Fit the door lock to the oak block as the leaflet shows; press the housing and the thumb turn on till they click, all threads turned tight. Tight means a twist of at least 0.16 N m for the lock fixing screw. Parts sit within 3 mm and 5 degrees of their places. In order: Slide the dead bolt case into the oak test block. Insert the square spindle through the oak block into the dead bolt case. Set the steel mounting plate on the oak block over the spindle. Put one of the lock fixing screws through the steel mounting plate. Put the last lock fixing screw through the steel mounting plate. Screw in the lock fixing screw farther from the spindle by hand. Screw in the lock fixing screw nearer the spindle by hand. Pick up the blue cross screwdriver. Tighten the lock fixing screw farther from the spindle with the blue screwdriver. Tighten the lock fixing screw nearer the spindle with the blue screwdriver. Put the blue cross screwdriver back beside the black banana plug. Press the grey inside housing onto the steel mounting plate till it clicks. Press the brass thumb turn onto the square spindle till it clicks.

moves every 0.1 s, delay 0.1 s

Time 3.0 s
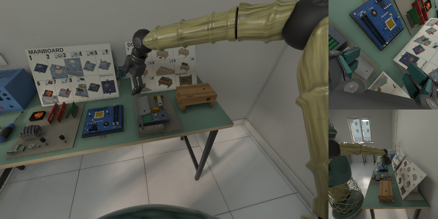C542 R460597403458590507434464566112e583516338

R523512519506482491500e493498500
R523511518506483492500e493497500
R522510517505483493500e494498500
R521508516504483493500e494499501
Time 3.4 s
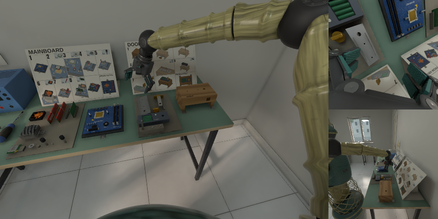C542 R470602411468594506415468542112e581515338

R520507515504484493500e493499501
R520506514503485494500e494498500
R519505513503486494500e494498500
R518504512503486495500e495498500
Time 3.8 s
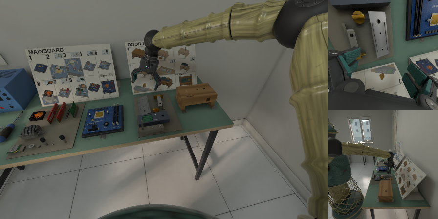C542 R479605418475597503405475519112e579515339

R517504510502487495500e495499500
R515503509501488496500e495499500
R514502508501489496500e496499500
R512501507501491497500e496499501
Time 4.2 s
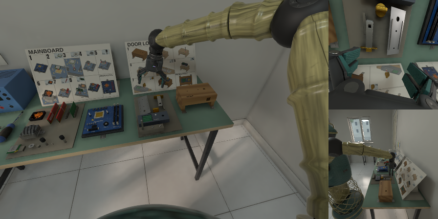C542 R486607422481598501402481499112e577515339

R510501506501492497500e497499500
R509501505501493498500e497499500
R507501504500494498500e497500500
R505500503500496499500e498499500
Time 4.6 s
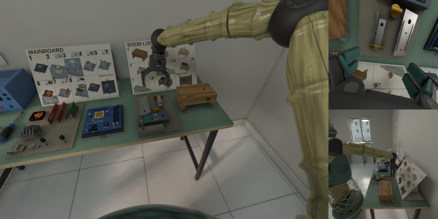C542 R491607424485599501402485487112e576515339

R504500502500497499500
hold
R501500501
hold
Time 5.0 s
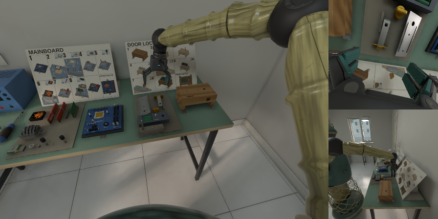C542 R492608425486599500402486484112e575515339

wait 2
R500501500
R501503500501500499460
R502508500501500498460
R502513500502500497460
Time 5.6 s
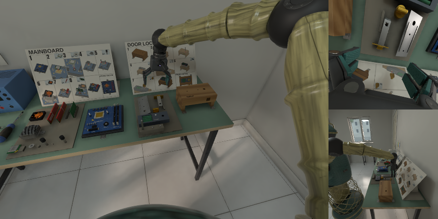C542 R492608425486599500402487484109e575515339

R502517501502500496460
R503518501502501495468
R503519500502501496500e489499501
R503518500502500496500e490500501
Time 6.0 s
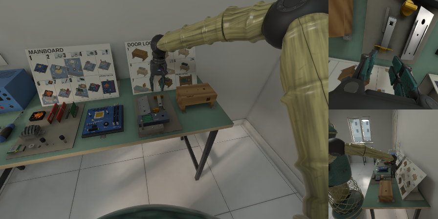C542 R493615426492600503402492484038e573516340

R502516501502500497500e493503502
R501515501
R500513500501500499500
R499510500
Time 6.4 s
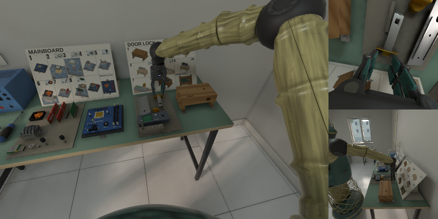C542 R494622426496600505401497484038e570517341

R499507500
hold
R501501500
R500500500500500500462
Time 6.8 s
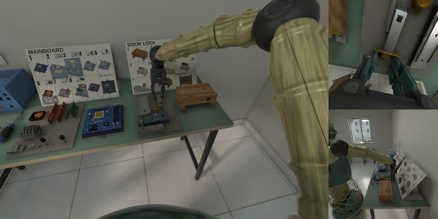C542 R494626426497600506401498484038e569518341

hold
hold
hold
hold
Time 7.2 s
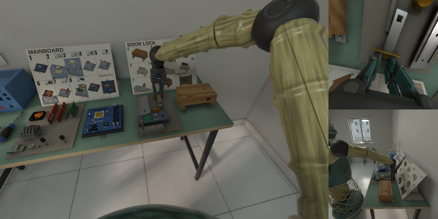C542 R494626426497600506401498484019e569518342

hold
R500499499
R500497499
R500492500500502500500
R501485499499504500500
R505476496499511500500e500481491
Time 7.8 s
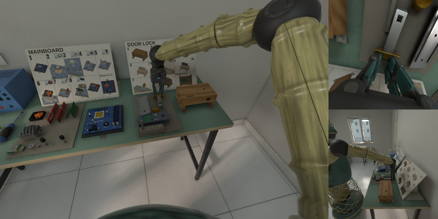C542 R494624426497600506401498485019e569518341

R510468492499520500500e500471485
R517463486499530499500e503463478
R525464480499537499500e505459473
R532468476499540499500e507457469
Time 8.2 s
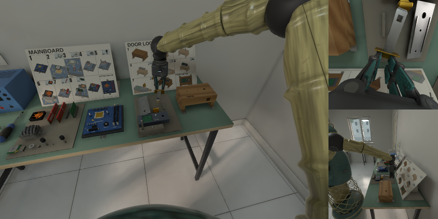C542 R498612423498600506401497514019e570506335

R536472473498541500500
R538476471498542500500e522469471
R539480470498541500500e525473472
R542484468498541500500e529477472
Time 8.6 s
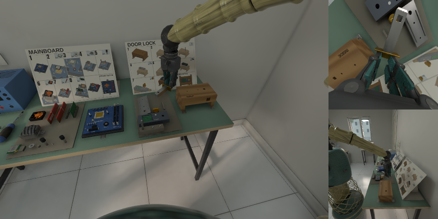C542 R513600412501600505427497568019e576489321

R542486467498542500500e528478470
R543490466498543500500e530482470
R543492466498543500500e534486471
R544495467498543500500e532486470
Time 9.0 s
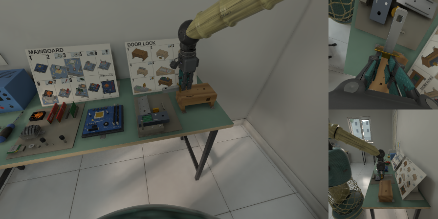C542 R531594398503600503480498598019e588479308

R542497468499542501500e531488470
R540500468499542501500e529490470
R539502469499541500500e531494472
R537506471500541500500e535500475
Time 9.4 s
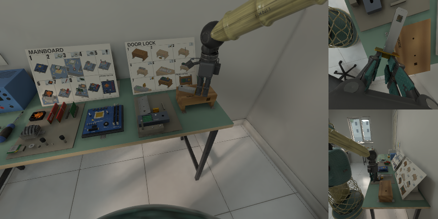C542 R549593384502600500542499591019e601474295

R535510473500541501500e526498477
R530516477500540501500e517498483
R523521482500537500500e511500491
R515530487500528500500
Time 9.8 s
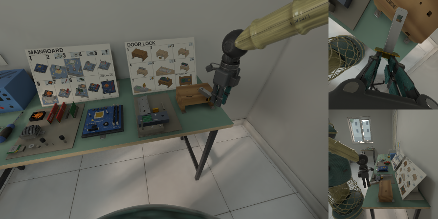C542 R563598372500600500587500550019e612473285

R509535493500519500500
R503533497500510500500
R500526499
R500515499
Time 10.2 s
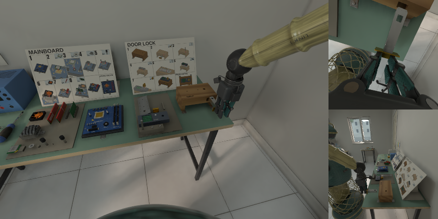C542 R568612368500600499598501521019e611475289

R500506500
hold
hold
hold
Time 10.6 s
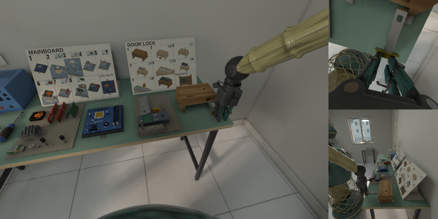C542 R568616368500600499598501521019e611477292

hold
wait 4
R499499501500500499500
R499499504499500498500
R499498507498500498500
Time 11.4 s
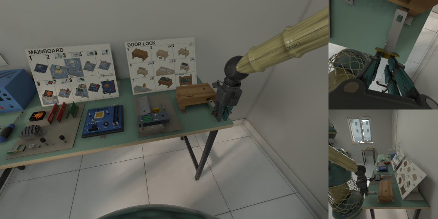C542 R568616369500600499598500521019e610476292

R498498508
R498499509499500499500
R498499507
R498499507
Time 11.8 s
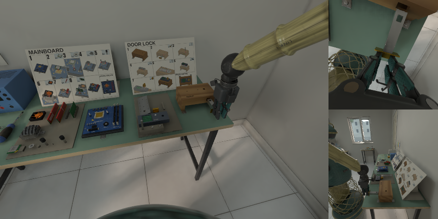C542 R567616372503600496598498521019e608478295

R499499506
R499499508
R498500508502500500500
R498500508
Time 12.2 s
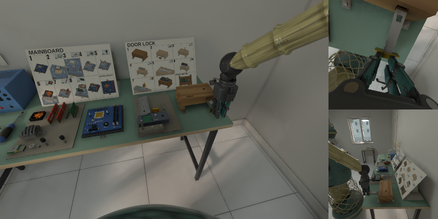C542 R567615374503600495598498521019e608479297

hold
R499499506
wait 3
R499499504
R500499501e497496497
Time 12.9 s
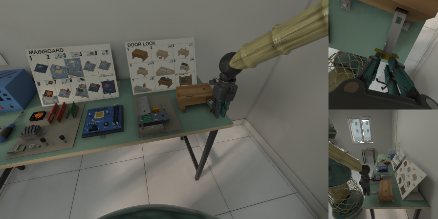C542 R567615374503600495598498521019e607479297

R501499497
R501499493
R502499489
R502499490
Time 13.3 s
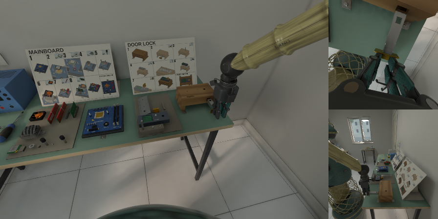C542 R568616372503600497598498521019e607477295

R502500491
R501500494
R500499497
hold
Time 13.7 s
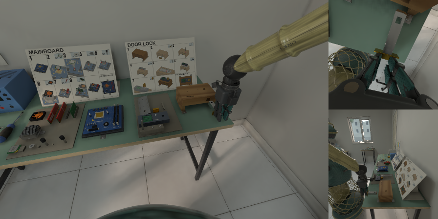C542 R568616369503600497598498521019e608476293

hold
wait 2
R499500502
R498500505500501500500
R496500507500502500500
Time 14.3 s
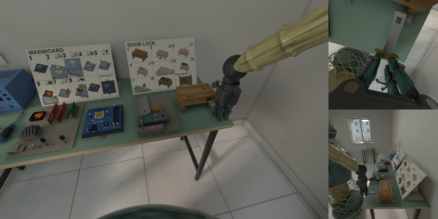C542 R568616369503600497598498521019e608476293

R496500509500502501500
R496500509501502501500
R498500508
R498499507
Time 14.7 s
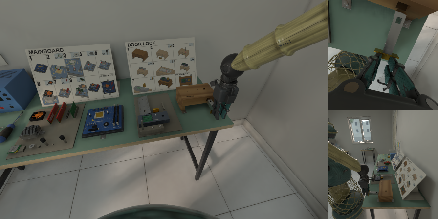C542 R567616372502600497598499518019e607477296

R498499507
R498499508
hold
R498500508
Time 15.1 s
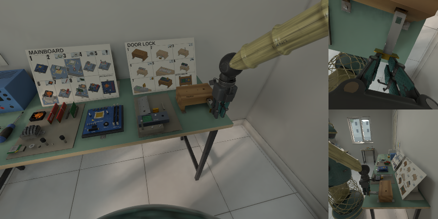C542 R567616374502600496598499518019e607478298

hold
R497500508
hold
R498500508
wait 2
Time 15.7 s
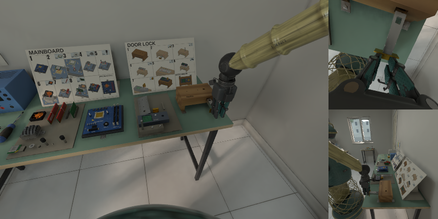C542 R567616374502600495598499518019e607479298

R498500508
R498500507
R499500504
R499500500
R500500495
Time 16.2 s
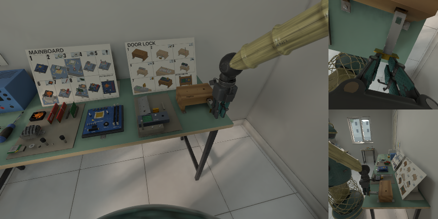C542 R567616374502600496598499518019e607478297

R501499491e499495493
R502499489
R502499490
R501500494
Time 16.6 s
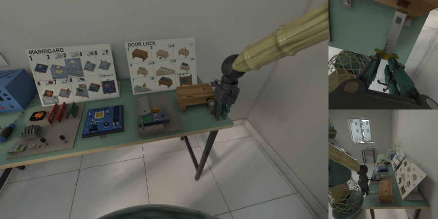C542 R567616370502600497598499518019e607476294

hold
R499499499
hold
hold
hold
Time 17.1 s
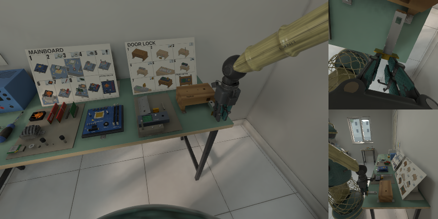C542 R567616369502600497598499518019e608476293

R500499501
R500499502
R500498504499499500500
R500497506499498500500
